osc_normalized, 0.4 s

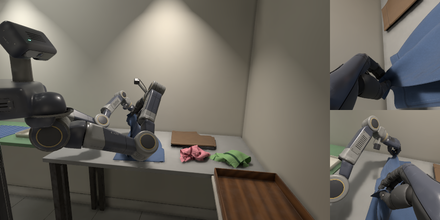R 500 39 1025, -48 43 -76, 67 74 0, 0, tips 15 44 122, 23 58 126, 4 57 126, -12 50 122, -28 52 109. L 693 333 879, 11 24 -96, -90 43 1, 0, tips 17 -46 121, 16 -62 126, 4 -58 125, -12 -53 122, -28 -54 109. Base. Camera 15 -849 1259, 61 76 -21, 78 -62 2

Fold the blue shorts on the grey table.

[-0.123, 0.084, 0.002, 0.000, 0.000, -0.015, 1.00, 0.000, 0.000, 0.000, 0.000, 0.000, 0.000, 0.000, 0.000, 0.000, 0.000, 0.000, 0.000, 0.000, 0.000, 0.000, -0.112, 0.074, 0.003, -0.006, 0.012, -0.015, 1.00, 0.000, 0.000, 0.000, 0.000, 0.000, 0.000, 0.000, 0.000, 0.000, 0.000, 0.000, 0.000, 0.000, 0.000, 0.000, 0.130, -0.111, 0.010]
